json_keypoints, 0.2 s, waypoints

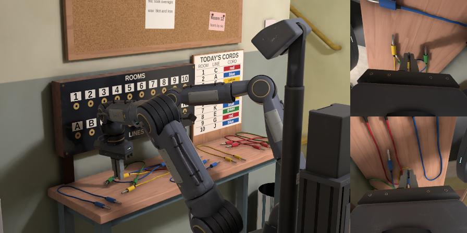R 497 -36 51, 1 5 -100, -100 9 -1, 5. L 501 198 46, 3 -12 -99, 97 24 0, 5. Base. Camera -757 1141 630, 70 -67 -24, -69 -72 0
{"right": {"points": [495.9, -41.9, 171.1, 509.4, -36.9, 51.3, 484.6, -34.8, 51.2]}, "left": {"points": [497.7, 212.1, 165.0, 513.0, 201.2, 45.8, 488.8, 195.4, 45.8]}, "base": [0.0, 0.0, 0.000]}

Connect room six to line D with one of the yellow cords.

{"right": {"points": [496.2, -38.7, 171.1, 507.2, -33.5, 51.3, 487.3, -31.9, 51.2]}, "left": {"points": [497.6, 212.3, 165.2, 510.6, 200.7, 46.0, 491.2, 196.0, 46.0]}, "base": [0.0, -0.1, 0.000]}
